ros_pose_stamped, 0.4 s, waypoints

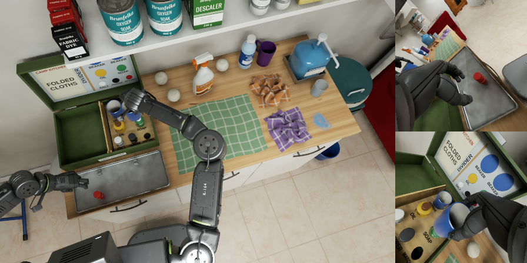R 647 -41 1099, -1 0 -100, 88 47 -1, 60, tips 12 3 105, 20 76 106, 5 75 105, -8 35 47, -18 35 43. L 368 193 1042, 0 0 -100, -14 99 0, 42, tips 13 -12 105, 20 -66 105, 5 -66 105, -9 -34 55, -18 -33 50. Base. Camera 117 -214 2077, 36 -7 -93, -17 -98 1
right_pose: {position: {x: 0.6466, y: -0.0412, z: 1.0992}, orientation: {x: -0.515, y: -0.857, z: 0.003, w: 0.005}}
right_gripper: {position: 0.0600}
right_thumb: {thumb_x: 0.0122, thumb_y: 0.0029, thumb_z: 0.1048}
right_index: {index_x: 0.0199, index_y: 0.0756, index_z: 0.1056}
right_middle: {middle_x: 0.0055, middle_y: 0.0755, middle_z: 0.1052}
right_ring: {ring_x: -0.0085, ring_y: 0.0351, ring_z: 0.0469}
right_little: {little_x: -0.0184, little_y: 0.0354, little_z: 0.0427}
left_pose: {position: {x: 0.3685, y: 0.1929, z: 1.0417}, orientation: {x: 0.073, y: -0.997, z: -0.002, w: 0.002}}
left_gripper: {position: 0.0415}
left_thumb: {thumb_x: 0.0130, thumb_y: -0.0121, thumb_z: 0.1046}
left_index: {index_x: 0.0203, index_y: -0.0662, index_z: 0.1053}
left_middle: {middle_x: 0.0050, middle_y: -0.0664, middle_z: 0.1055}
left_ring: {ring_x: -0.0086, ring_y: -0.0342, ring_z: 0.0554}
left_little: {little_x: -0.0183, little_y: -0.0327, little_z: 0.0498}
base: {forward: 0.0000, left: 0.0000, turn_left: 0.000}

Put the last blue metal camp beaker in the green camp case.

right_pose: {position: {x: 0.7261, y: -0.0398, z: 1.0797}, orientation: {x: -0.578, y: -0.816, z: 0.002, w: 0.001}}
right_gripper: {position: 0.0454}
right_thumb: {thumb_x: 0.0138, thumb_y: 0.0264, thumb_z: 0.1037}
right_index: {index_x: 0.0188, index_y: 0.0630, index_z: 0.1055}
right_middle: {middle_x: 0.0055, middle_y: 0.0619, middle_z: 0.1033}
right_ring: {ring_x: -0.0088, ring_y: 0.0344, ring_z: 0.0475}
right_little: {little_x: -0.0181, little_y: 0.0354, little_z: 0.0426}
left_pose: {position: {x: 0.3527, y: 0.1611, z: 1.0300}, orientation: {x: 0.065, y: -0.998, z: -0.001, w: 0.000}}
left_index: {index_x: 0.0202, index_y: -0.0659, index_z: 0.1053}
left_middle: {middle_x: 0.0050, middle_y: -0.0660, middle_z: 0.1054}
left_ring: {ring_x: -0.0086, ring_y: -0.0342, ring_z: 0.0550}
left_little: {little_x: -0.0178, little_y: -0.0332, little_z: 0.0494}
base: {forward: 0.0000, left: -0.0002, turn_left: 0.000}
